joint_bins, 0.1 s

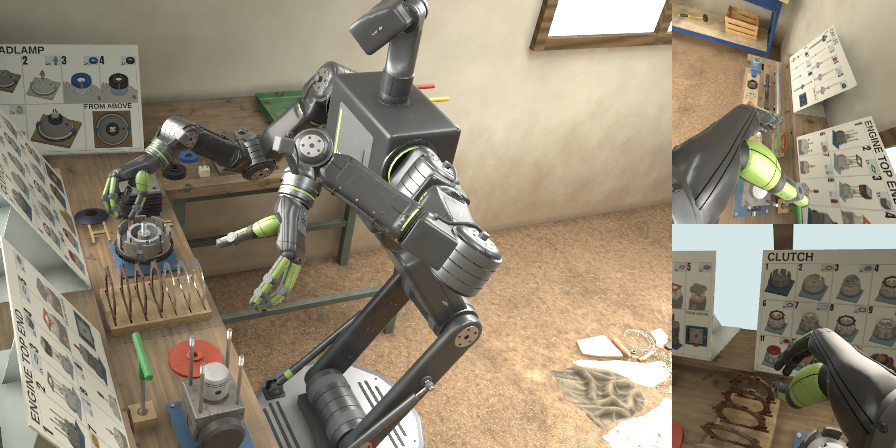R joints 25 24 -16 111 37 -63 44, 553 -117 203, 24 62 -75, 97 -11 22, 13, tips 15 33 124, 24 61 126, 6 61 125, -10 40 66, -21 39 60. L joints 121 69 -94 121 -118 108 -15, 475 389 430, 79 -3 -61, 19 -94 29, 96, tips 15 12 123, 21 -106 124, 4 -106 125, -13 -107 122, -28 -104 102. Torso joints 440. Base. Camera 808 1262 1186, -40 -72 -57, -91 40 14

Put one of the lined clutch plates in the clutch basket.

133 129 125 130 133 113 132 35 128 128 128 128 128 128 128 128 128 128 128 128 128 128 128 128 128 128 128 128 128 128 255 128 128 128 128 128 128 128 128 128 128 128 128 128 128 128 128 128 128 128
